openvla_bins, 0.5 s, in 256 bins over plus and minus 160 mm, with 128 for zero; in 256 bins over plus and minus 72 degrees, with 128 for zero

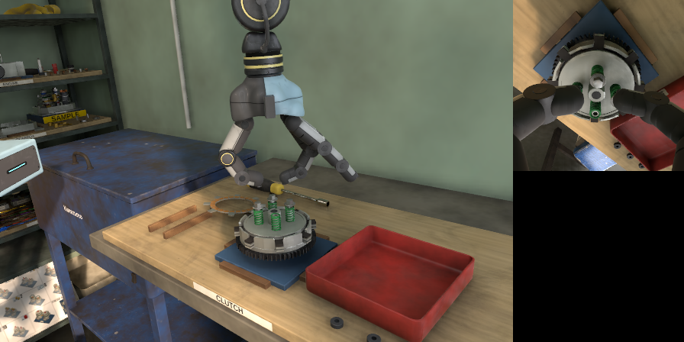R 25 19 658, 8 94 32, 99 -9 4, 26, tips 0 -26 158, 30 124 157, 0 24 160, -30 124 157. Camera 371, -7 -94 -32

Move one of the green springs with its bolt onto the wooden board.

129 158 139 128 128 128 44 128 128 128 128 128 128 128 128 128 128 128 128
